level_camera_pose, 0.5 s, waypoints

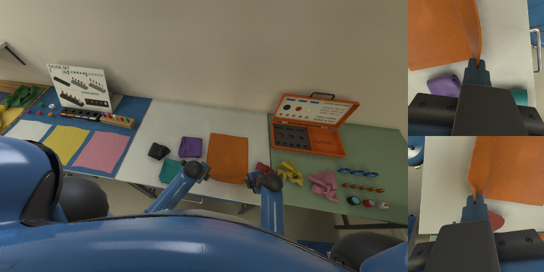R 229 793 221, -11 95 30, -32 -32 89, 3. L 6 794 260, 21 95 24, -61 32 -72, 3. Base. Head 10 58. Camera 1688, 0 85 53, 100 0 0
R557698305489595530468468589003 L502698315521595524439532428003 B500500500 E500500

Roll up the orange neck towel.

R557699305489595530468469589000 L502699315520595524439532427003 E501500
